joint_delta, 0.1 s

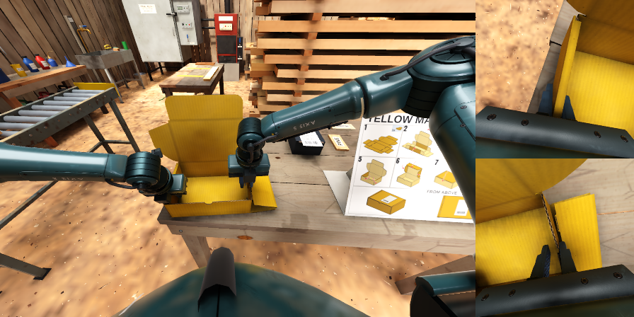R joints 111 21 -121 106 -85 62 -98, 443 -64 48, 15 0 -99, -2 -100 0, 19. L joints 102 45 -119 122 -118 64 -95, 443 167 18, 38 -1 -93, -3 -100 0, 9. Torso joints 313. Base. Camera 112 -7 449, 75 -6 -66, -9 -100 0

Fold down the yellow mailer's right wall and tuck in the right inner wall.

R517504476557404470589490 L494499498500486495507497 B500500500
